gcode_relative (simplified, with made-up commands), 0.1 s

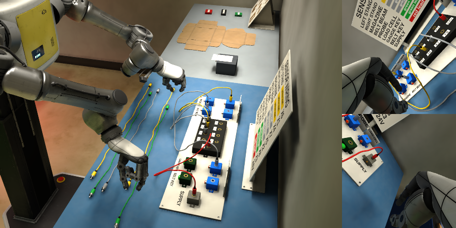R 618 -409 152, 5 -44 -90, 100 -1 6, 11, tips 15 31 134, 16 70 136, 7 47 80, -11 43 72. L 616 159 152, 2 43 -90, -99 -9 -6, 11, tips 15 -31 134, 17 -70 136, 7 -47 80, -11 -43 71. Base. Camera 908 -1108 926, -20 80 -57, 97 24 1

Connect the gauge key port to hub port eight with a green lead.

T1 G91 G1 X-10.2 Y-3.9 Z-12.8 A-3.7 B0.5 C1.2 S11.3
T2 G91 G1 X-11.0 Y10.2 Z-12.6 A3.7 B0.8 C-1.0 S10.7
